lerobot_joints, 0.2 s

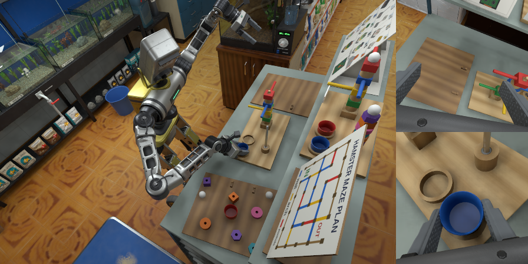R joints 67 56 -75 121 -115 49 17, 464 -97 54, 45 54 -71, 77 -64 0, 54. L joints 143 68 -91 109 -89 91 41, 434 319 408, 77 0 -64, 1 -100 0, 110. Torso joints 366. Base. Camera 647 -769 1010, -34 57 -75, 92 35 -16
{"right_j1.pos": 66.8, "right_j2.pos": 55.5, "right_j3.pos": -74.8, "right_j4.pos": 120.5, "right_j5.pos": -115.3, "right_j6.pos": 49.4, "right_j7.pos": 17.0, "right_grip.pos": 49, "left_j1.pos": 142.7, "left_j2.pos": 68.2, "left_j3.pos": -91.5, "left_j4.pos": 109.0, "left_j5.pos": -89.0, "left_j6.pos": 90.7, "left_j7.pos": 41.2, "left_grip.pos": 100, "t1.pos": 366.0, "forward.pos": 0.0, "left.pos": 0.0, "turn_left.pos": 0.0}

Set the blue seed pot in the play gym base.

{"right_j1.pos": 66.1, "right_j2.pos": 55.5, "right_j3.pos": -75.0, "right_j4.pos": 120.3, "right_j5.pos": -115.9, "right_j6.pos": 48.8, "right_j7.pos": 17.0, "right_grip.pos": 47, "left_j1.pos": 142.7, "left_j2.pos": 68.2, "left_j3.pos": -91.5, "left_j4.pos": 109.0, "left_j5.pos": -89.0, "left_j6.pos": 90.7, "left_j7.pos": 41.2, "left_grip.pos": 100, "t1.pos": 365.9, "forward.pos": 0.0, "left.pos": 0.0, "turn_left.pos": 0.0}
